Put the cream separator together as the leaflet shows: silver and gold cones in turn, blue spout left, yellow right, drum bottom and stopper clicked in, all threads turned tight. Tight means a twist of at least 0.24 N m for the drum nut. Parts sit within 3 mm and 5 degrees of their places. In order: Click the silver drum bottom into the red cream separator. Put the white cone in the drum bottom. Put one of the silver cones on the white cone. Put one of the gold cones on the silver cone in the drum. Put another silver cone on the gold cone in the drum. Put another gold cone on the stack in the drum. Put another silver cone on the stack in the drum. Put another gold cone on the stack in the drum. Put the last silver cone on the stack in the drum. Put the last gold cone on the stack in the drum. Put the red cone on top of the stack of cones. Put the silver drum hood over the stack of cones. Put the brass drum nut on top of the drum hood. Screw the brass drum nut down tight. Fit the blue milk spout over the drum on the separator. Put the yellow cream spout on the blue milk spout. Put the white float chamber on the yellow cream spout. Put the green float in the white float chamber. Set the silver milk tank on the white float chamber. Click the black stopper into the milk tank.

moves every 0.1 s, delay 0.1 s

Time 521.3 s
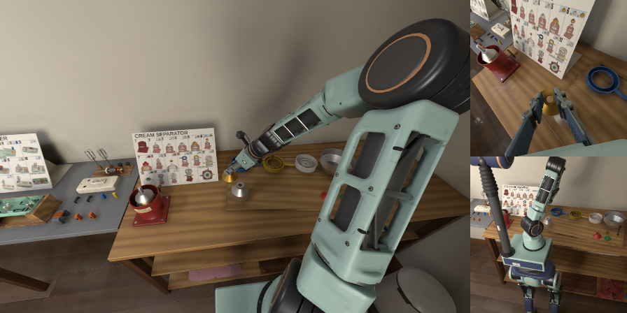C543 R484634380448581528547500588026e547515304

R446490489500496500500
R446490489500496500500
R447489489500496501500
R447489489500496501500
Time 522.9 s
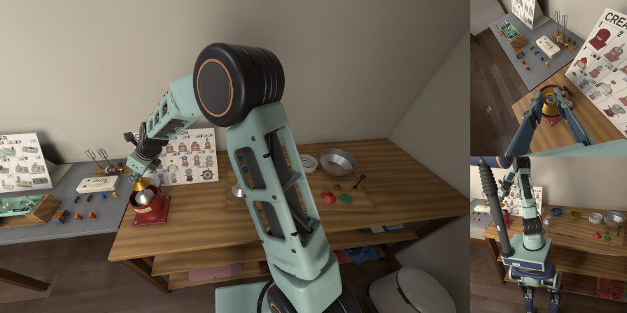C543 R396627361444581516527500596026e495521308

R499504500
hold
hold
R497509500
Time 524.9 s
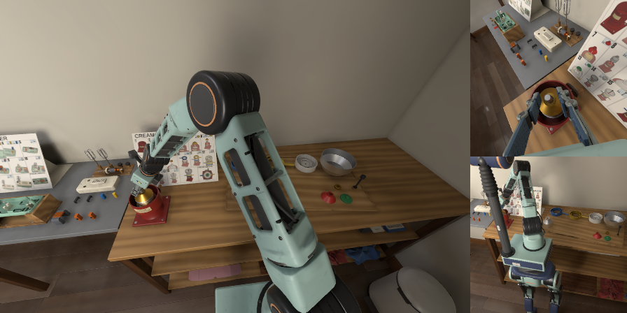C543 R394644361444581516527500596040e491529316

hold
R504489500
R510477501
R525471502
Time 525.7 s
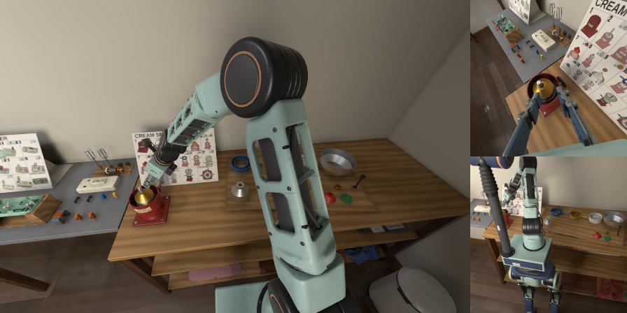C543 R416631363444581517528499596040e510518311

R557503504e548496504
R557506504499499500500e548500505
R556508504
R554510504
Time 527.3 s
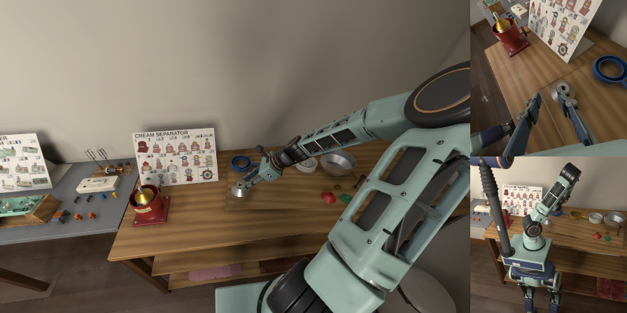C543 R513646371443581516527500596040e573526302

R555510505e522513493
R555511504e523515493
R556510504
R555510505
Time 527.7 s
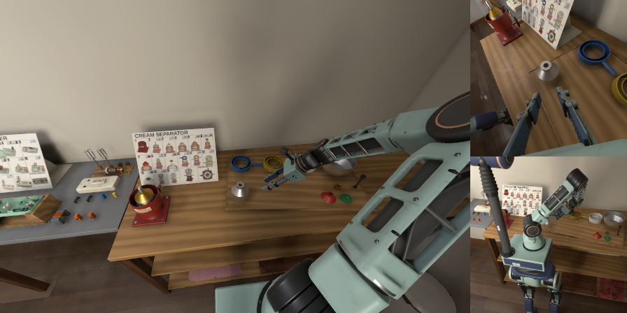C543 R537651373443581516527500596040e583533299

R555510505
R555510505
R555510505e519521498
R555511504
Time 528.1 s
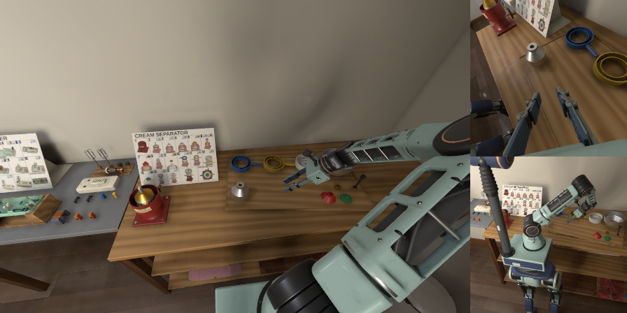C543 R562655375443581516527500596040e591541298

R554511504
R554511505
R555511505
R555512505e515533505
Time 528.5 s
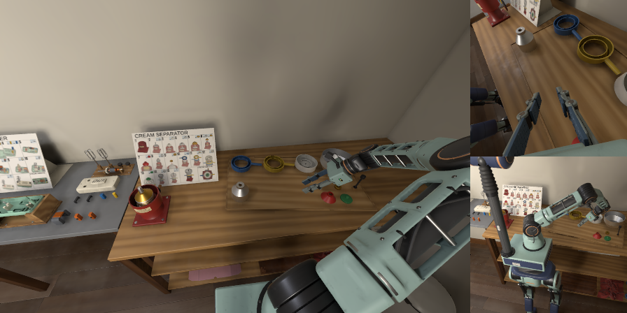C543 R586660377443581515527500596040e597552300

R555513505
R553515505
R550516505
R538517504
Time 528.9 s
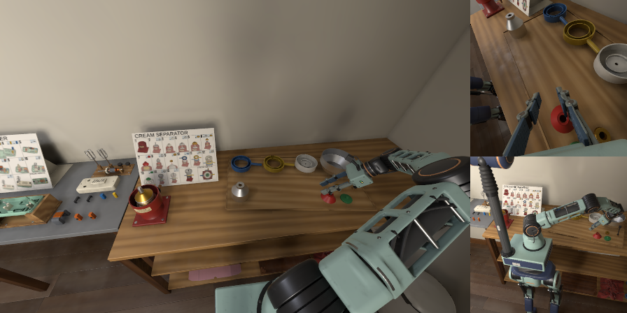C543 R609666379443581515527500596040e602570304

R525515503
R511509502
R503503501
hold
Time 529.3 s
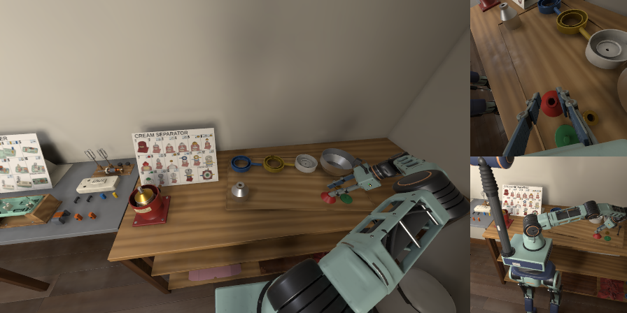C543 R616670379443581515527500596040e603579307

hold
R502506500500500500492
R503512500
R502514500
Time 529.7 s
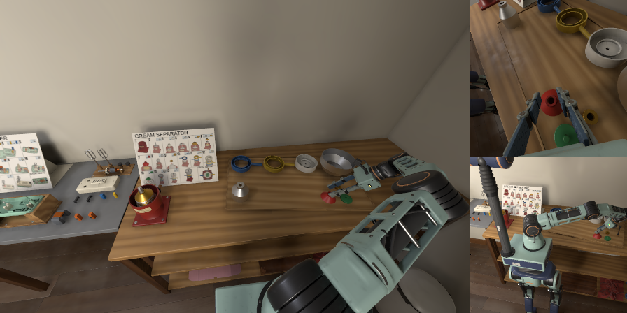C543 R617672379443581515527500596032e603582307

R500510500
R500505500
hold
hold
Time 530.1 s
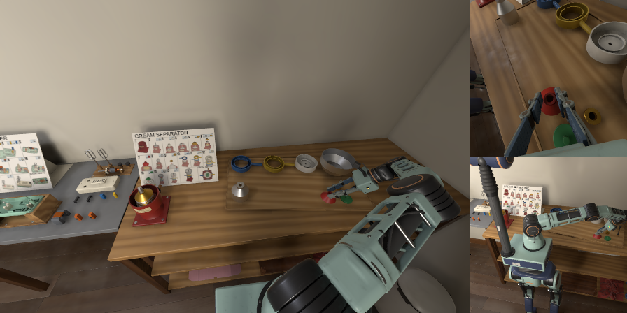C543 R617675379443581515527500596032e603584308

R500500500500500500491
hold
hold
hold
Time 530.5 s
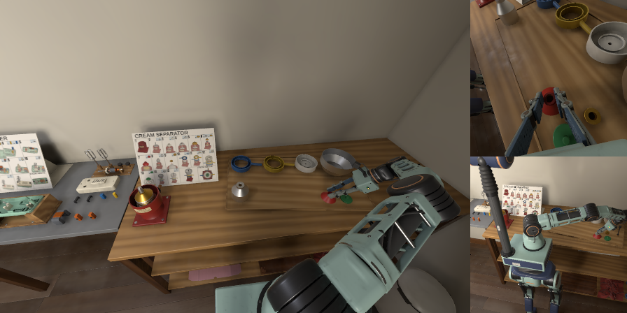C543 R617675379443581515527500596027e603584308

hold
R500500500500500500494
hold
hold
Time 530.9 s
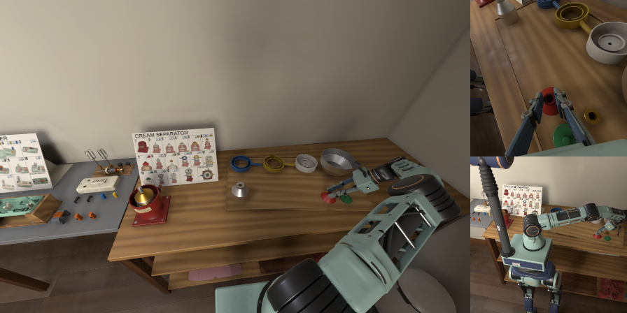C543 R617675379443581516527500596027e603584308

R497489500
R492477500
R480468498
R466466497e497451483
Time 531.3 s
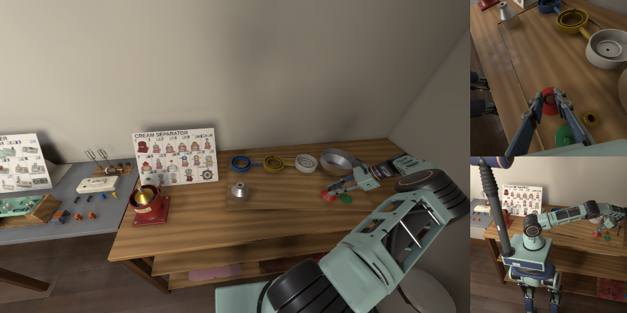C543 R612667379444581516527500596027e602573305

R457469496
R453474496
R449479496
R449482496
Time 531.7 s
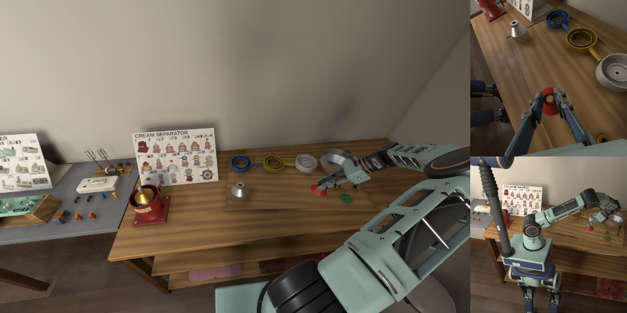C543 R592655377444581516527500596027e598552299

R448485495
R448487496e486474493
R447488496e486477494
R447489496
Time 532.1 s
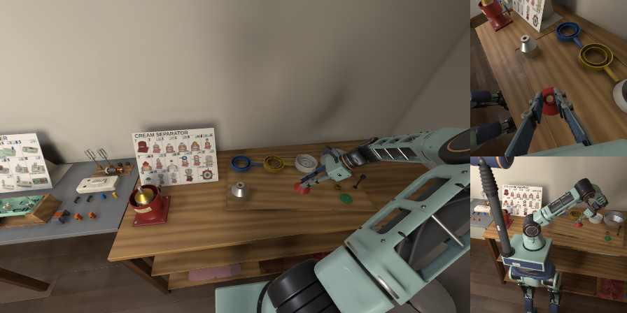C543 R570649376444581516527500596027e591540296

R446489496
R447490496
R447490495
R446490495e483484500
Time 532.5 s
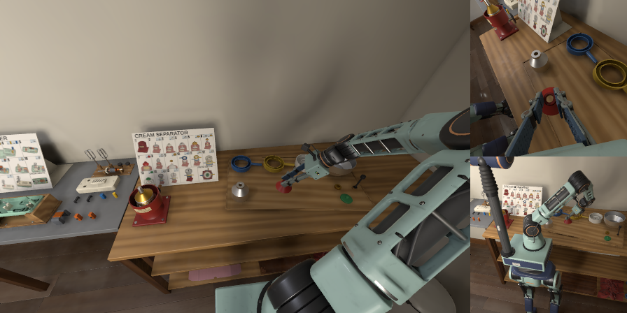C543 R546645374444581516527500596027e582530296

R447490496e483486501
R447490496e481486503
R447490496e480487503
R447490496e479488504
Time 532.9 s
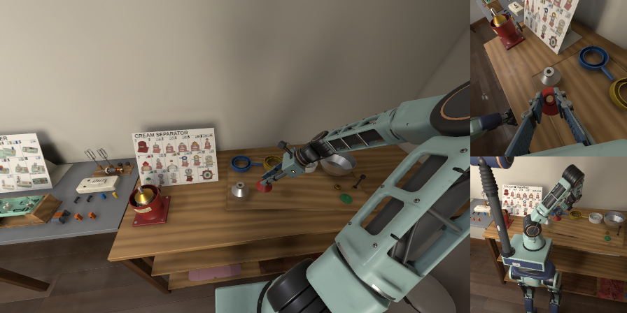C543 R523641372444581516527500596027e574524297

R447490495e479489505
R447490495e479489506
R447490496e477490506
R447490496500500500500e476492507
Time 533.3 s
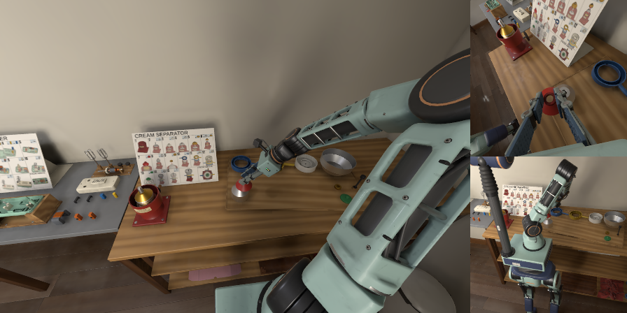C543 R499636370443581516527500596027e563519300

R448490496
R447490496
R447490496
R447490496
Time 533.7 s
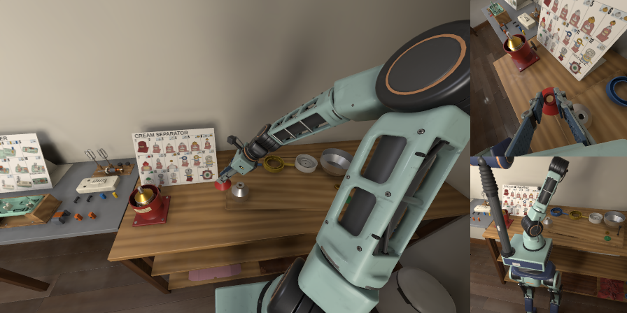C543 R476632368444581516527500596027e551516303

R447490496
R447490496
R447490497
R448490496e469499505
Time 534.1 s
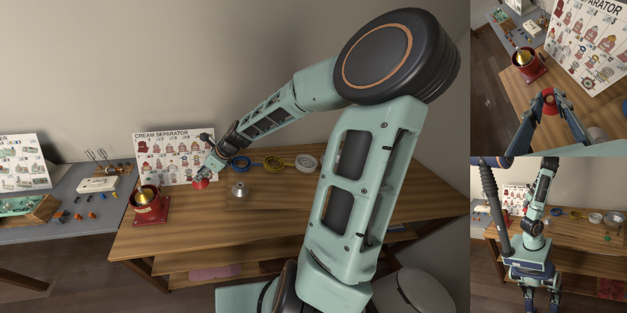C543 R453628366444581515527500596027e537514305

R447490496e468499504
R447490496e466500503
R447491496e465502502
R447493496e464504502
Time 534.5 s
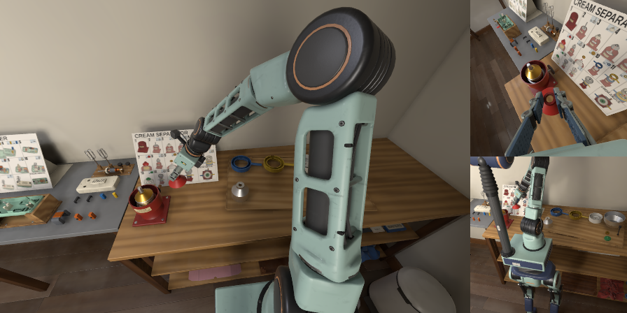C543 R430624364443581515527500596027e522514307

R446495496e463505503
R446497496e462507503
R447501496e461511503
R451507497e463514504
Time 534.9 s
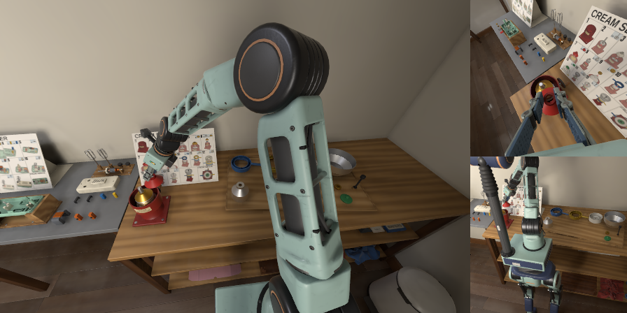C543 R406623362444581515526500596027e505518308

R465513498e472513506
R481516499e484511507
R493510500e494506505
R499503501e499502502
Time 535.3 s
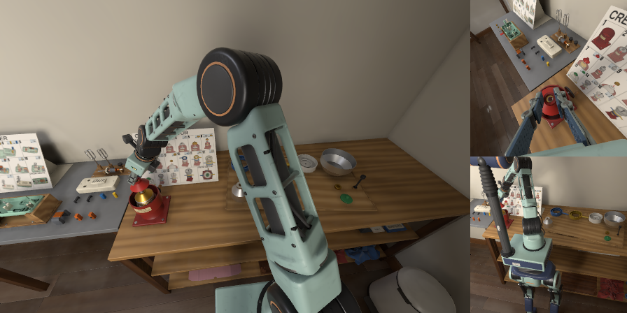C543 R396628361443581516527500596027e496522310

R501500500e500500501
hold
R500502500
R498509499
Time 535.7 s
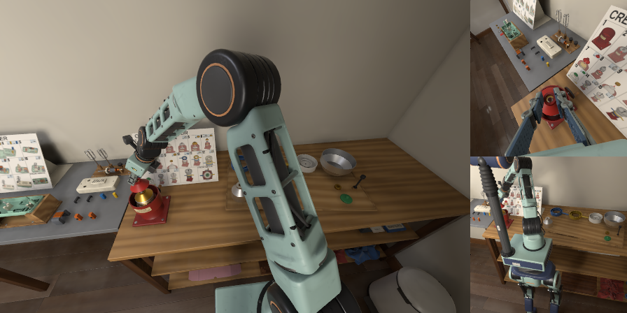C543 R396628362443581516527500596027e496522311

R496517498
R496520498
R498519499
R500517499
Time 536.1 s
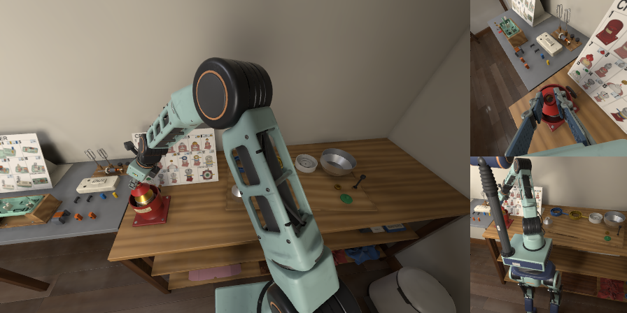C543 R394636361443581516527500596027e494526314

R500515500
R500515500
R500513500
R500508499
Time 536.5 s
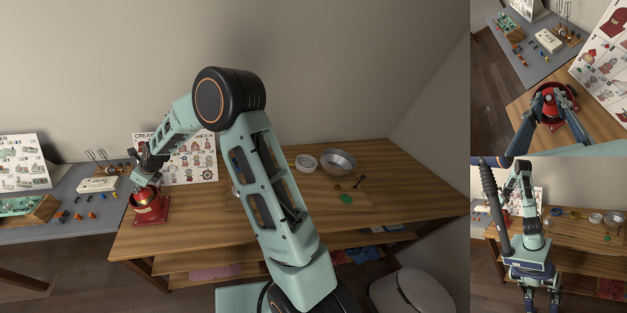C543 R394643361443581516527500596027e493529317

hold
hold
hold
R500500500500500500513
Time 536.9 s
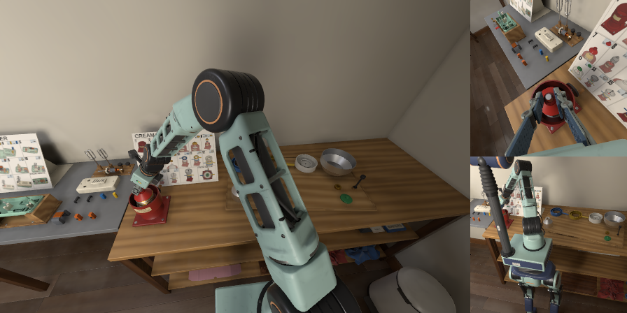C543 R394643361443581516527500596027e492529317

hold
hold
hold
hold
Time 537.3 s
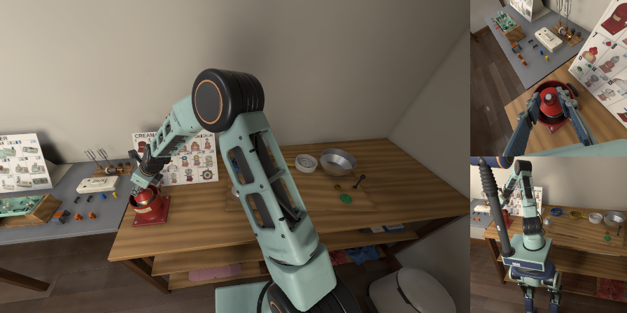C543 R394643361443581516527500596040e492529317

hold
R503489501500499499500
R509477502500497499500
R523472503499492497500e526487498
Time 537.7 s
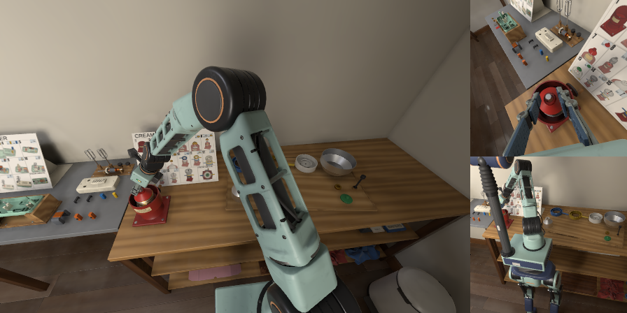C543 R396638361443581515525500597040e495527315

R538476505498487495518
R546484507499484494500
R547493506499482493500
R547500506499482493500
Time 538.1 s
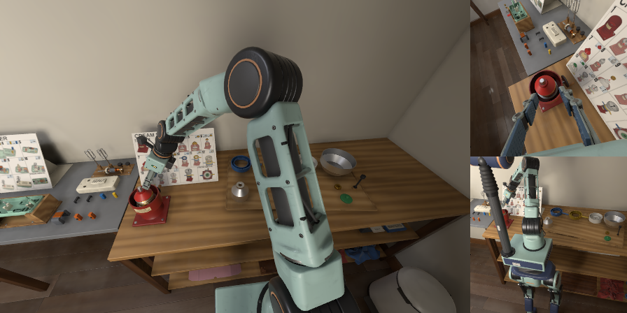C543 R414631363449586502503499600058e508523317

R548504507500482493500
R548506507500482493500
R548507506500483493500e520505509
R548509506501483493500
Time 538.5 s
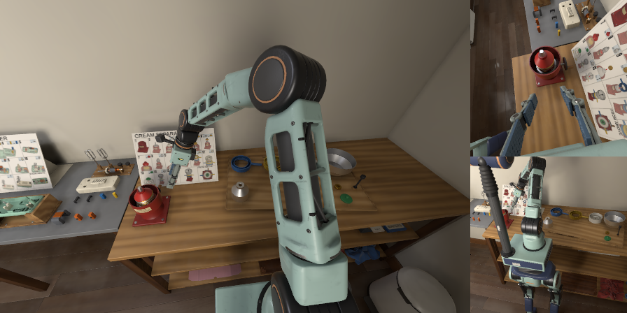C543 R435633366459591491477500597058e518524320

R549511507502483494500
R548511507502483494500
R549511506502482493500
R548510507503482493500
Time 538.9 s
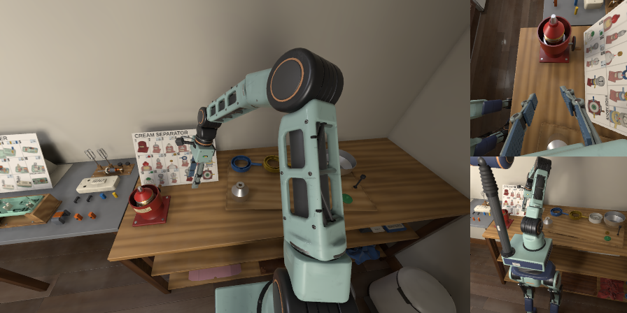C543 R456637369471594485452500588058e524525322

R548510507503483494500
R548511506504483494500e515502502
R548511506504483494500
R547510507504483495500
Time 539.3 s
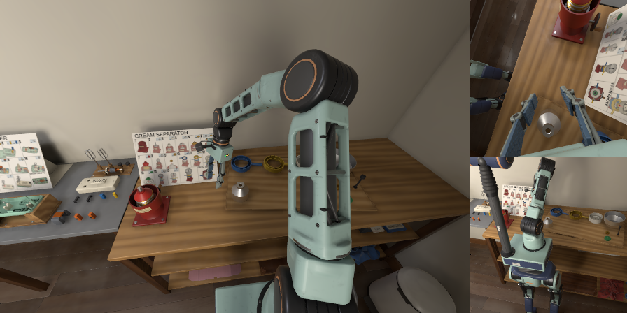C543 R477642372483597484431500573058e531526322

R547510507505483495500
R548511507506483495500
R547512507505483496500
R548512507505483496500
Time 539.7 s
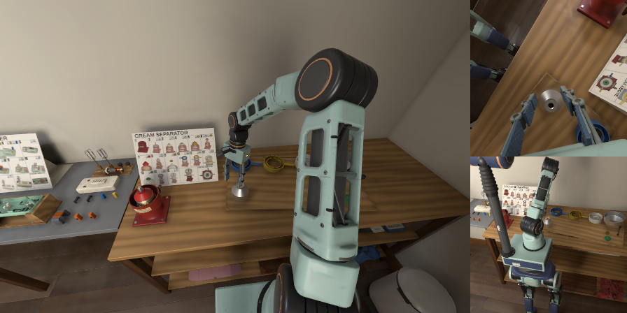C543 R498647376493599489415500552058e537525321

R548513507506483497500e520500496
R546514507507483497500e521501496
R545516507506484497500
R535516505505487498500
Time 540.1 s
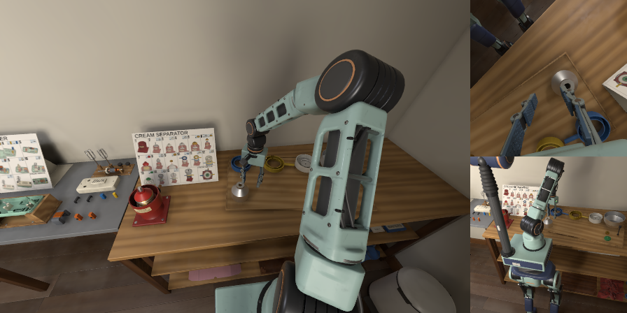C543 R518653379499600497404500529058e545526320

R523514503503492499500
R510509501502496499500
R503503501
hold
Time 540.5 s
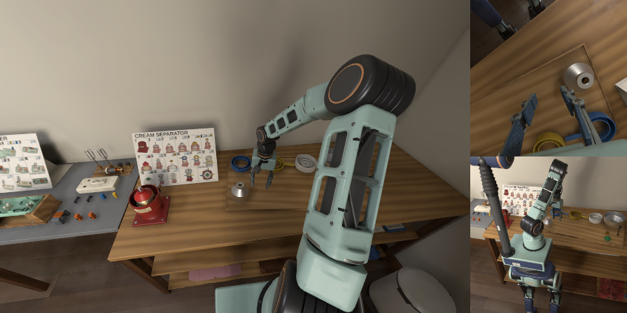C543 R524657380500600500402500521058e548527320

hold
R492496501500496500500
R483493503500491500500
R477490504500487500500
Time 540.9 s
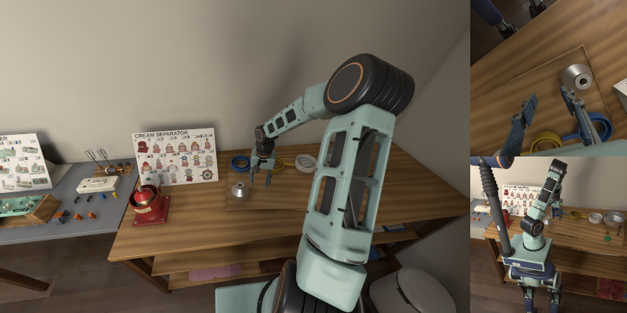C543 R521656380500600500401500515058e547526320

R474490504499485500500
R473491504500484500500
R473494504500484500500
R473499505500485500500
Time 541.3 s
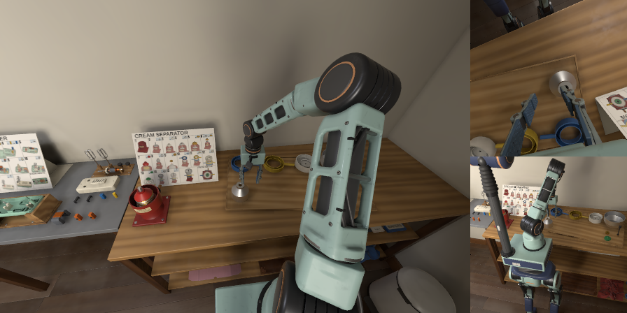C543 R510652382500600500400500491058e543527322

R475506504500486500500
R482512503500490500500
R490514501500494501500e500511510
R496510501e503508506
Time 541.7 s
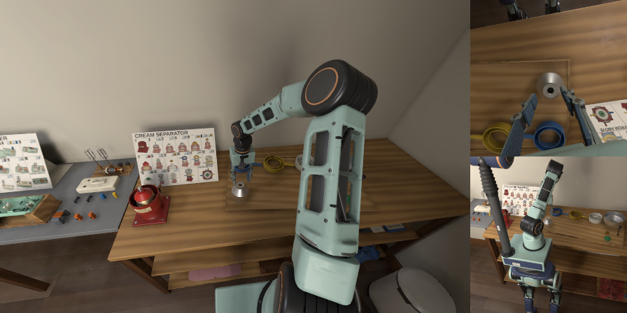C543 R501656383500600500403500476058e541531326

R500503501e502502502
hold
hold
R500507499
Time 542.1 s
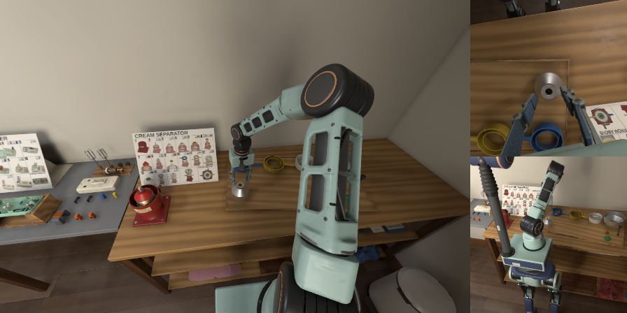C543 R501657383500600500403500475058e541532327

R500513499
R500513499
R500509500
R500505500
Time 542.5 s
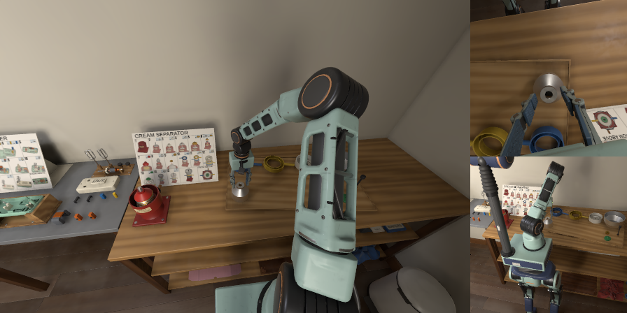C543 R501662383500600500403500475058e540534329

hold
hold
R500500500500500500460
R500500500500500500460
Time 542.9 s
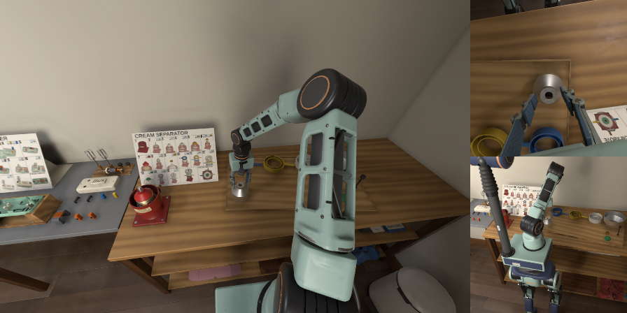C543 R501662383500600500403500475056e540534329

R500500500500500500460
R500500500500500500460
R500500500500500500490
R500500500500500500490
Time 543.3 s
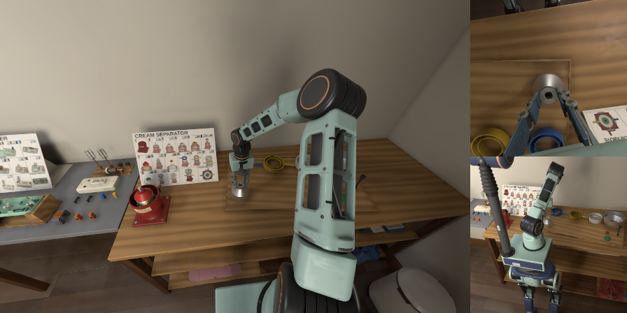C543 R501662383500600500403500475039e540534329

R500500500500500500490
hold
hold
hold
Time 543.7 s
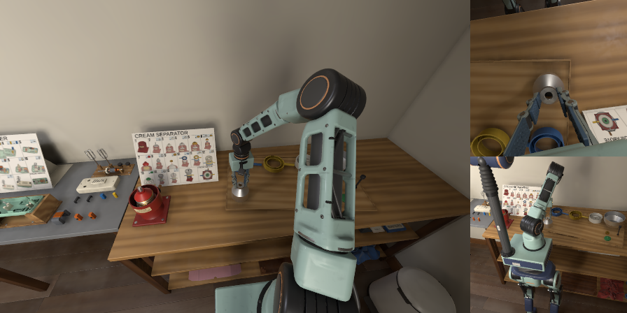C543 R501662383500600500403500475039e540534329

hold
R497488499500499500500
R492476498500497500500
R481466496500493500500
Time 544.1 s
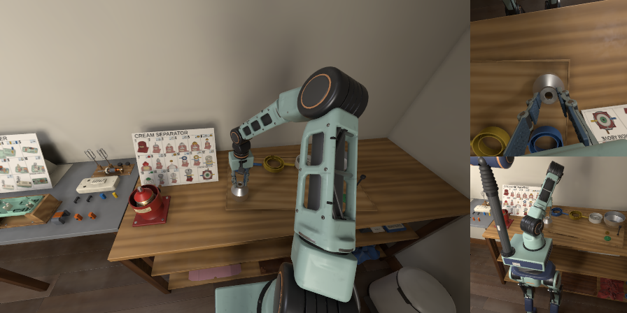C543 R499657382500600500404500473039e540532327

R470462494500490500500
R461463493500487500500e488490492
R456467492500485500500e486494495
R455471491500484500500e483496498
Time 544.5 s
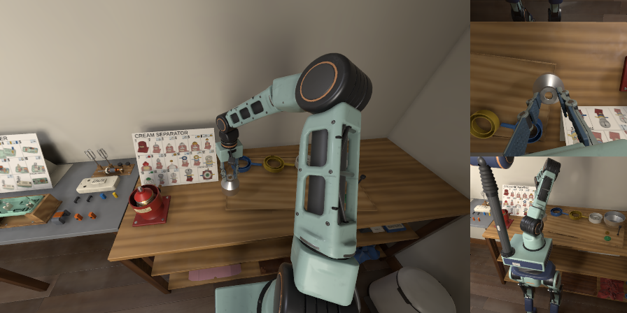C543 R484642379500600500410500456039e535527323

R454473491500484500500e482498500
R452475491500483500500
R452477491500483500500
R450477490500483501500
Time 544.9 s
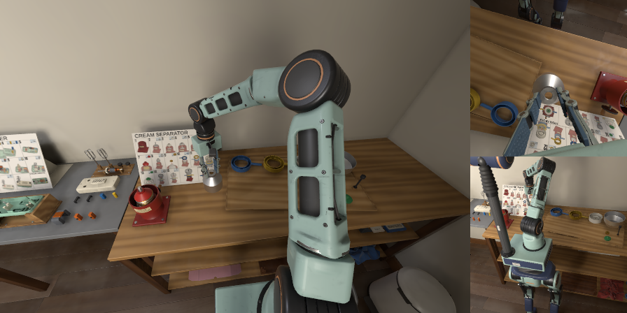C543 R463631375501600500424500435039e526527324

R451478490500483501500
R451478490500483501500
R450479490500483500500e473511507
R450479490500483500500
